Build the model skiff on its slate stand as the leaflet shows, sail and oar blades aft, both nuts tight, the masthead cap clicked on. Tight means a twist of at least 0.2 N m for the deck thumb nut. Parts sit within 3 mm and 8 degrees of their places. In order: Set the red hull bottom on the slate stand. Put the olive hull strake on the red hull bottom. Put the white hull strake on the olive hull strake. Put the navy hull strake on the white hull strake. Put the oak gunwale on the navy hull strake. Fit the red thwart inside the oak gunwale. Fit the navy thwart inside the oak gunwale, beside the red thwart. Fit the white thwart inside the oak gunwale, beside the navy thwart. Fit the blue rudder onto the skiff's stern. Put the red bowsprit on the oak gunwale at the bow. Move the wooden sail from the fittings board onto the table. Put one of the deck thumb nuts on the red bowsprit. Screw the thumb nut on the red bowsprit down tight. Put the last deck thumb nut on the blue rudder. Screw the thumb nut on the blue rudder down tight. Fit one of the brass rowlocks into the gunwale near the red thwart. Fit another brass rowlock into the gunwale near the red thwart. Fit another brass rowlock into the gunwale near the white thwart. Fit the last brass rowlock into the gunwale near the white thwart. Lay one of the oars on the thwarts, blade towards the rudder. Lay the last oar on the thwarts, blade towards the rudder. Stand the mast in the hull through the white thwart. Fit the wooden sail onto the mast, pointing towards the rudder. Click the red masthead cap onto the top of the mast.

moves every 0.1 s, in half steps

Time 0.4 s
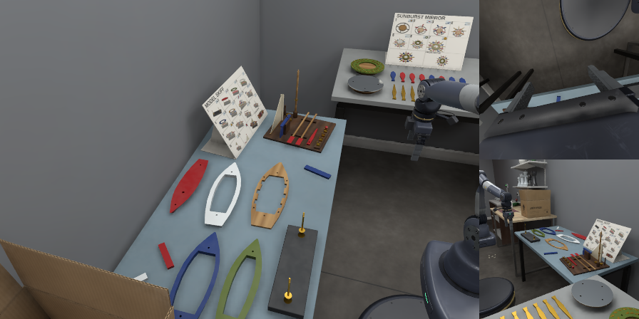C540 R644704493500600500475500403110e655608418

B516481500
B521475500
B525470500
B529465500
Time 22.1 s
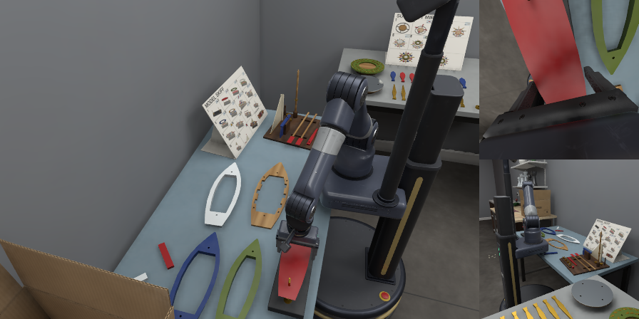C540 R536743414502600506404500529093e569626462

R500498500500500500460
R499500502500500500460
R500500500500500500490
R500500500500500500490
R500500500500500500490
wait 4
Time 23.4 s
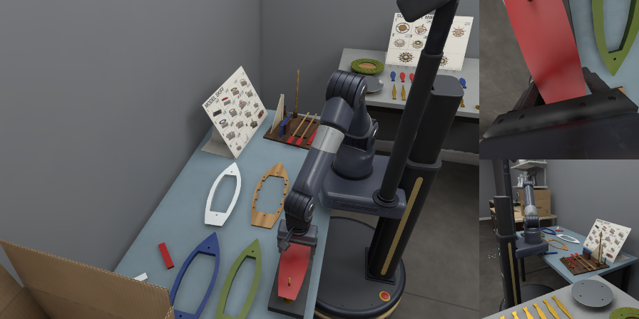C540 R536743414503600502404502529087e569626463

R500488503
R500486503496500499500
hold
hold
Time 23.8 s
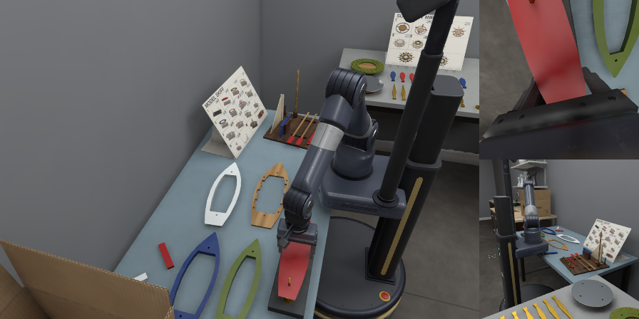C540 R536742414504600499404504529087e569625465

R500490503
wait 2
R500494503
R500494503499500502500
R500496503496500502500
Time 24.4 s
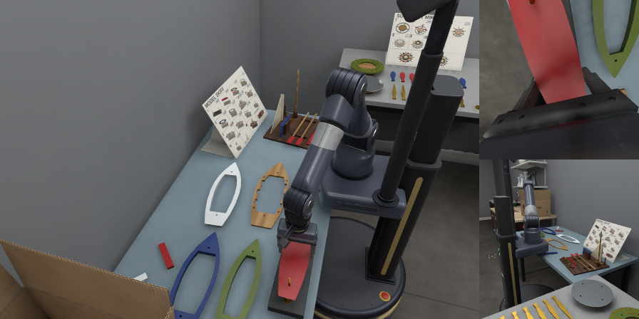C540 R536742414504600498404504528087e569624465

hold
R500496503497502503500
R500498503496502502500
R500498503496502502500
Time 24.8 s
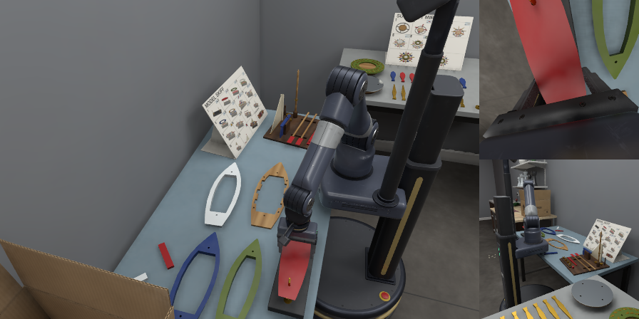C540 R536742414503600495404504528087e569624466

hold
R500498503497502500500
R500498503496502502500
hold
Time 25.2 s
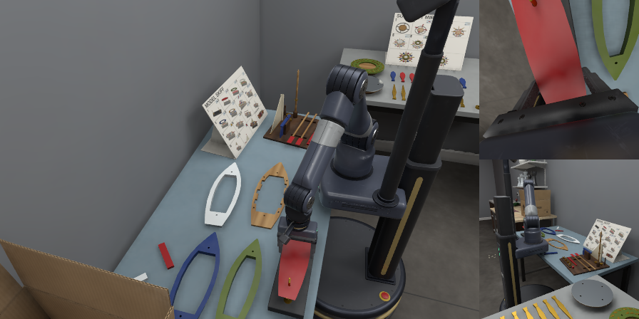C540 R536742414502600492404504528087e569623467

hold
R500498506498502499500
R500498506497502497500
R500498506495502496500
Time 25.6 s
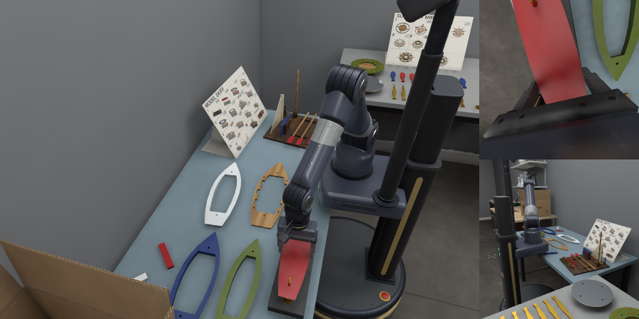C540 R536742414503599490404506528087e569623467

R502498504494502498500
R502498504496502499500
R502498504497500497500
hold
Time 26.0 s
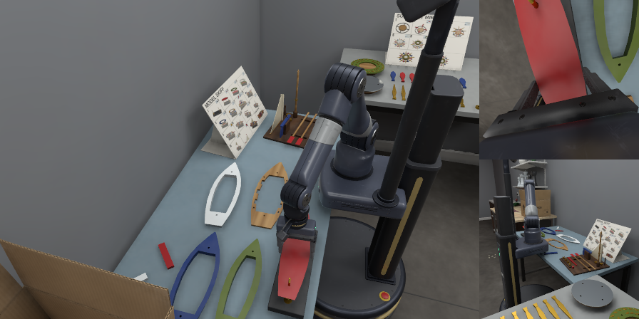C540 R536742414505599487404509528087e569622468

hold
R500500506
R500502506
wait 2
R500502506502500501510
hold
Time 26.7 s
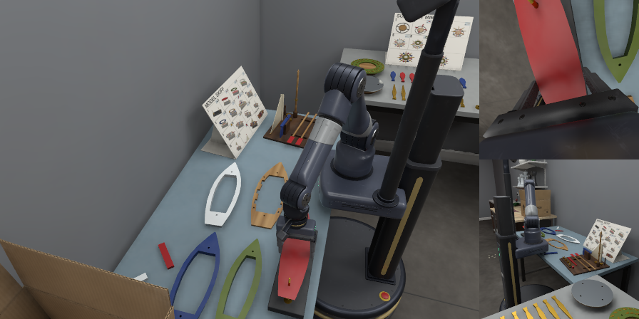C540 R536742414505599487404509528091e568622468

R500502503500500500500
hold
R502490501504500501500
R502476501510500503500
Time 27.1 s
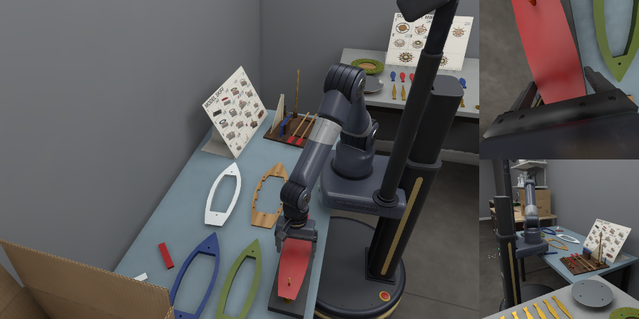C540 R536742414505599488404508528097e569622468

R502462507513500506500
R504456517518500507500
R511462536516500506500
R519482561
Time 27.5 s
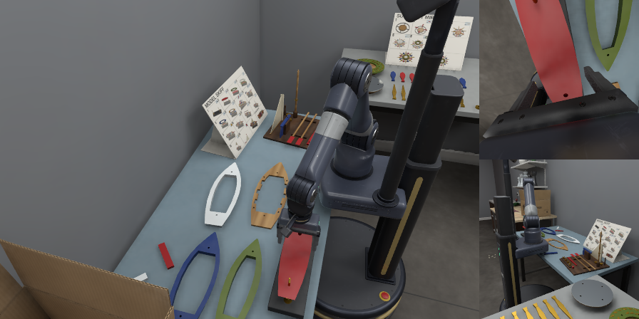C540 R537734418500600500404501529097e573619471

R522496569
R519500558
R513500540
R508498525
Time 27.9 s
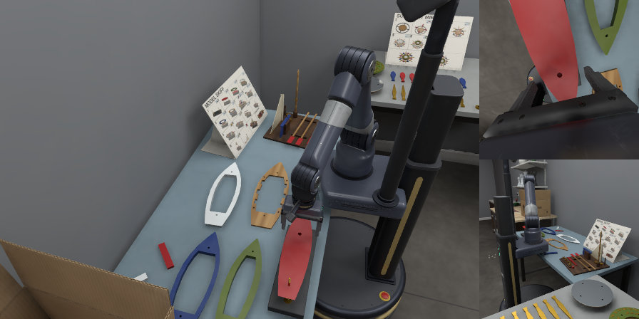C540 R541734430500600500404500529097e576615478

R504498511
hold
hold
R504500514500500500460
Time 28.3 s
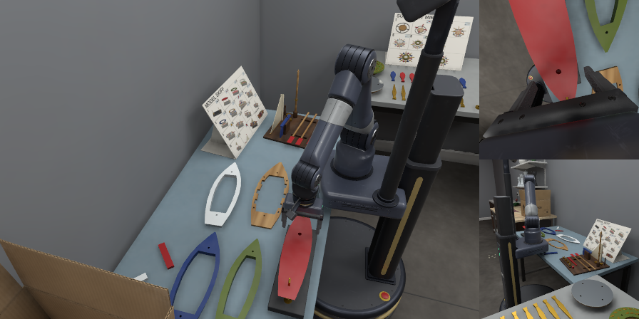C540 R541733431500600500404500529097e577614479

R508502528500500500460
R510502535500500500460
R510502535500500500460
R511502533500500500460
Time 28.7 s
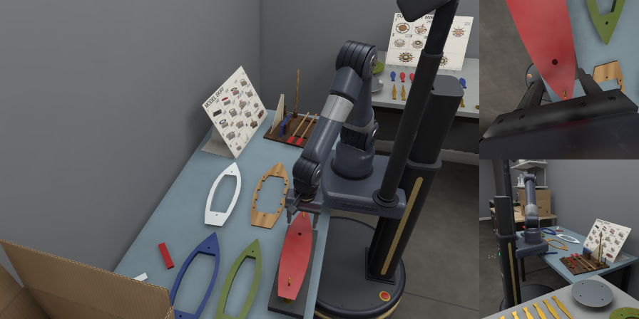C540 R543734438500600500404500529067e578612482

R511502533500500500460
R510502535500500500462
R510502535
R508506528
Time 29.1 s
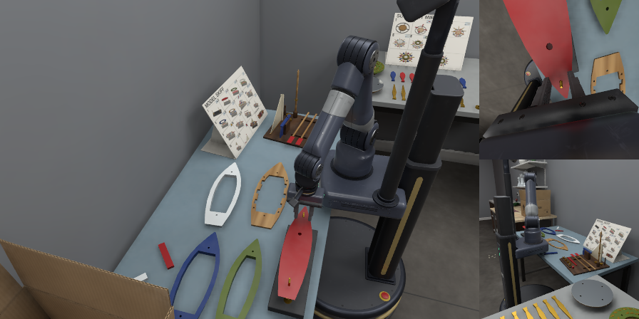C540 R545735445500600500404500529031e580611486

R506510521
R504512511
R503512505
R500512503
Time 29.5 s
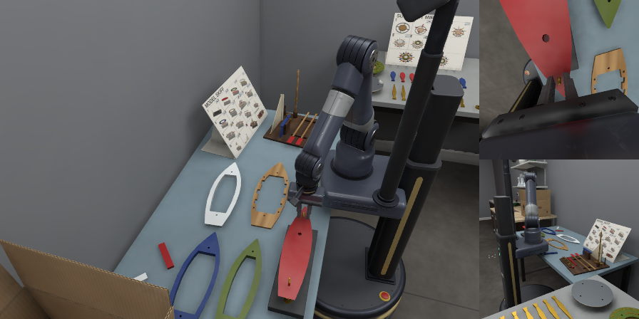C540 R546737447500600500404500529020e579611486

R500512503
R502514501
R502510501
hold
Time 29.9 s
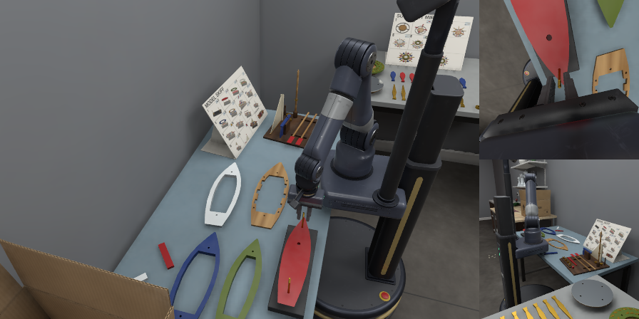C540 R546740447501600501404500529020e578612484

hold
hold
R505508515
R509518532
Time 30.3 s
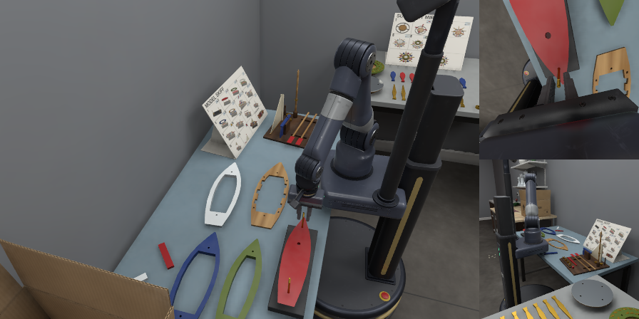C540 R546742449500600500404500529020e577612484

R513526543
R513530546
R511534539
R509534526
